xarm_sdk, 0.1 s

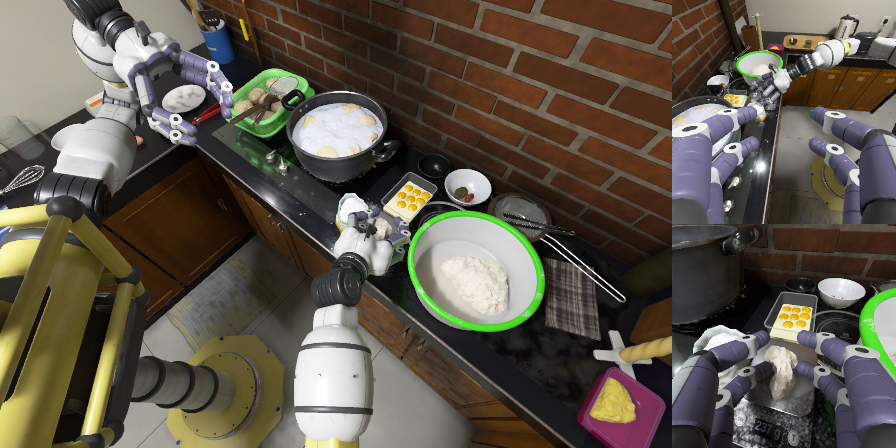R 795 295 65, 48 72 -50, 83 -56 0, 44, tips 29 -36 234, 29 34 234, -29 35 234, -29 -34 234. L 379 471 397, 58 -58 -57, -71 -71 0, 90, tips 30 58 234, 29 -57 234, -29 -58 234, -29 58 234. Camera 647 -190 892, 1 53 -85, 99 -12 -7
right.set_servo_cartesian([795.4, 295.1, 65.1, 179.7, -59.9, 56.2])
right.set_gripper_position(187)
right.move_thumb(29.5, -35.8, 234.4)
right.move_index(29.5, 34.2, 234.3)
right.move_middle(-29.5, 35.0, 234.4)
right.move_ring(-29.5, -33.9, 233.9)
left.set_servo_cartesian([379.5, 470.5, 396.5, -180.0, -55.2, -45.1])
left.set_gripper_position(378)
left.move_thumb(29.9, 58.0, 234.3)
left.move_index(29.5, -57.4, 234.3)
left.move_middle(-29.5, -58.1, 234.3)
left.move_ring(-29.5, 58.3, 234.2)

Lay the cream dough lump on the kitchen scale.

right.set_servo_cartesian([795.6, 294.7, 65.7, 179.7, -60.0, 56.1])
right.set_gripper_position(228)
right.move_thumb(29.5, -40.1, 234.6)
right.move_index(29.5, 39.7, 234.5)
right.move_middle(-29.5, 40.0, 234.1)
right.move_ring(-29.5, -42.6, 234.7)
left.set_servo_cartesian([379.2, 470.4, 396.7, -180.0, -55.2, -45.1])
left.set_gripper_position(379)
left.move_thumb(29.9, 58.4, 234.5)
left.move_index(29.5, -58.2, 234.3)
left.move_middle(-29.5, -58.3, 234.4)
left.move_ring(-29.5, 57.8, 233.9)
